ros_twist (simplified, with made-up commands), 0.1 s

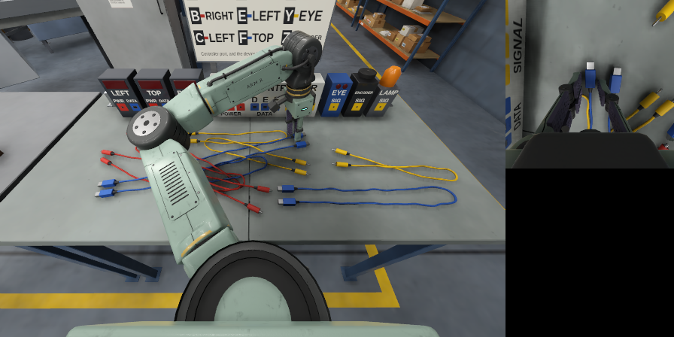R 705 -142 25, 4 -13 -99, -96 -27 0, 27. Base. Head 0 52. Camera 231 0 429, 62 0 -78, 0 -100 0

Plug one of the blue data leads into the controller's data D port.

twist: {linear: {x: 0.000, y: 0.000, z: 0.000}, angular: {x: 0.00, y: 0.00, z: 0.00}}
gripper: {position: 0.000}
cmd_vel: {linear: {x: 0.000, y: 0.000}, angular: {z: 0.00}}
head: {pan: 0.00, tilt: 0.00}
